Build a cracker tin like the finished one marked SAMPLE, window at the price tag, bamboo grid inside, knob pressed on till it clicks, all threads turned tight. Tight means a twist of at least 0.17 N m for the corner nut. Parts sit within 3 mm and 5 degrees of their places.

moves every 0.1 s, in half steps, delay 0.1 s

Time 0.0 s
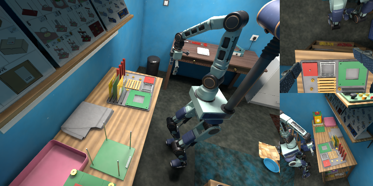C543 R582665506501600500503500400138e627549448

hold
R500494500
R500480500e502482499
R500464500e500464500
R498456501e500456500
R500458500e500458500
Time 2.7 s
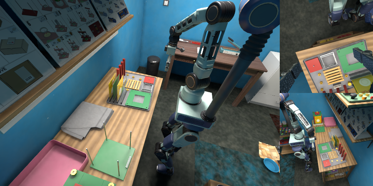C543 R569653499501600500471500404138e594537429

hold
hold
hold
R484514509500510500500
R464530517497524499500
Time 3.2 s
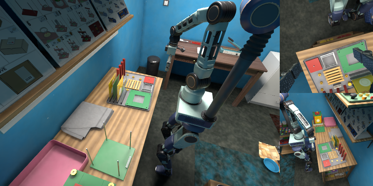C543 R568654500500600500468500405138e593537431

R437554532495540498500
R418570542495552498500
R411578546494558497500
R408580548495560496500
R408582548497562495500
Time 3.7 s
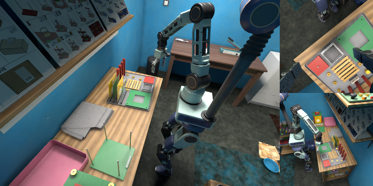C543 R547673511503600493428498431138e577546457

R408580548497560495500
R406580549497562495500
R408580548497560495500
R408580548499560494500
R410580548499560494500
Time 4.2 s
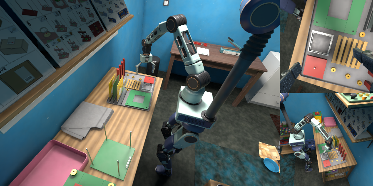C543 R522694524505599488402503482138e553570475

R413576545499558494500
R421568543499552494500
R442548531500538496500
R463530520501524497500
R483512511
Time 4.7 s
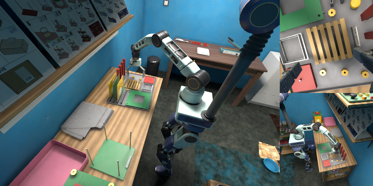C543 R504710534506599484403510523138e540595483

R496504505501502502500
hold
hold
hold
hold
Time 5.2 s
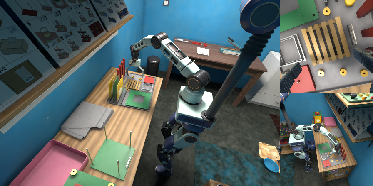C543 R503711534505599484403509524138e540595483

R497518499
R494540501500498500500
R497558506
R502562512
R504552512501500502500
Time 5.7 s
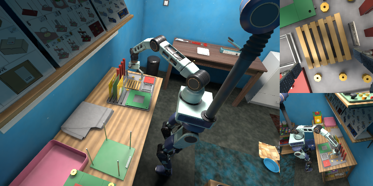C543 R502722536506599484403509523138e538604486

R501536506
R503520501
R504508498
R505502497501500502500
R506502499502500504500
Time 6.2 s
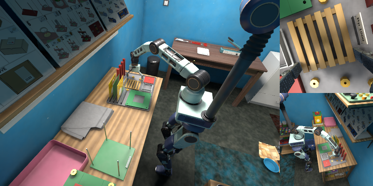C543 R503727536504599485403508523138e538607487

R504504500501500506500
R503506501502500508500
R502508499502500508500
R502508499503500510500
R500506500510498506500
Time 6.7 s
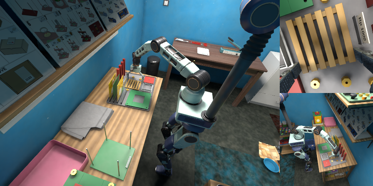C543 R504728536498599487403501522138e541603488

R501504502518496499500
R498502501519496497500
R500500500514498497500
R501500502508498498500
hold
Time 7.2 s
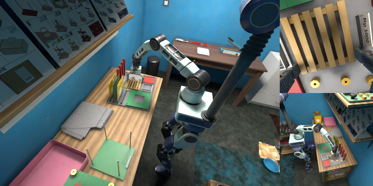C543 R504728537500600500402500520138e537598482

hold
hold
R500498500500500500490
R500498500500500500490
R500500500500500500490
hold
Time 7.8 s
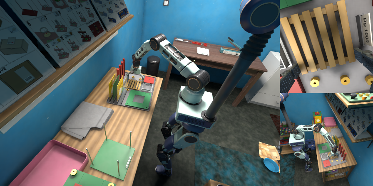C543 R504728537500600500402500519138e537598482

hold
hold
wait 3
R499480498
R502458492502502499500
R519440460500504500500
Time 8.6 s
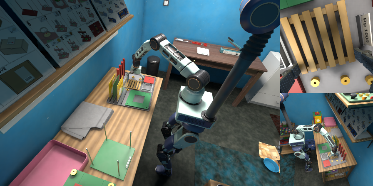C543 R504725536499600500402499520137e538594481

R540432426499504498500
R549428405
R551430400
R548432399496502497500
R542434400
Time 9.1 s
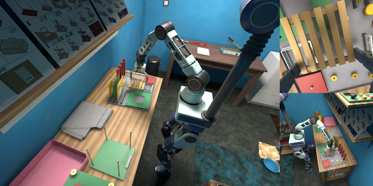C543 R515707514499600501402499522137e545567465

R526436397499502498500
R511438394499502498500
R494442392
R478446392
R463448390
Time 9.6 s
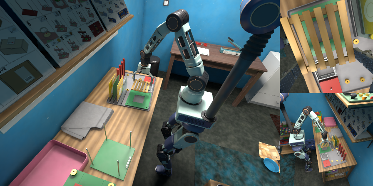C543 R518690486499600501403499524137e554550442

R453448387
R450450386497502499500e527478445
R450450386e527482454
R451452388
R452454385
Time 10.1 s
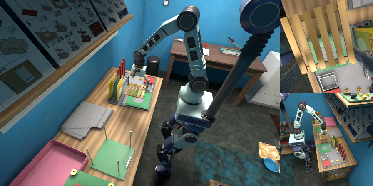C543 R506676455500600501403500525137e561544426

R457458382
R459460381
R463464377497502499500
R466470378
R468474374498502501500
